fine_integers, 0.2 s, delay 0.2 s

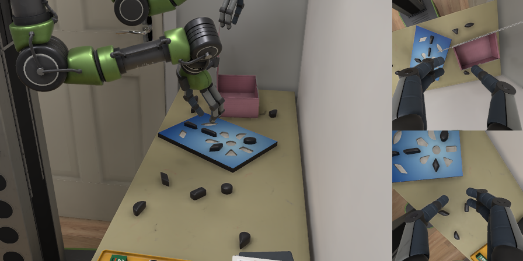R 454 -62 995, 28 17 -94, 74 -67 10, 33, tips 0 -26 146, 12 24 147, -12 25 147. L 523 343 1136, -17 5 -98, 44 90 -4, 50, tips 0 35 145, 12 -33 147, -12 -33 146. Base. Camera 462 -1119 1487, -3 89 -46, 100 3 0
45390,-6232,99493,-27918,-12638,-5142,3327,0,-2595,14571,1151,2432,14680,-1152,2452,14706,52330,34303,113594,-6800,-28840,-71,5024,0,3462,14532,1152,-3281,14666,-1151,-3263,14637,0,0,0

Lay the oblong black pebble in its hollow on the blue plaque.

45228,-6130,99590,-27911,-12648,-5177,3343,0,-2640,14606,1151,2437,14640,-1151,2495,14680,52115,34430,113641,-6794,-28853,-86,5025,0,3474,14542,1152,-3292,14659,-1152,-3252,14629,-633,-4117,-1253
